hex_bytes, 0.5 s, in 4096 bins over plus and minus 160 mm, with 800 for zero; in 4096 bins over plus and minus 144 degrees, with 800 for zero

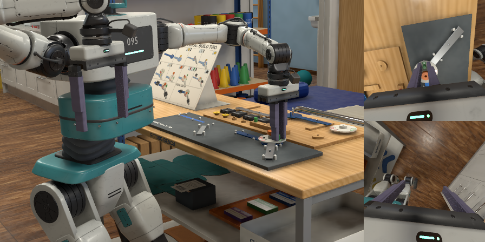R -187 283 1194, 0 100 0, -54 0 -84, 128. L 283 476 1673, 0 100 1, -84 1 -54, 18. Base. Camera 522, -1 24 97, 100 4 0

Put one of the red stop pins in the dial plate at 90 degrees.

8008008008008008000007C97CA6E4800800800CF7800800800
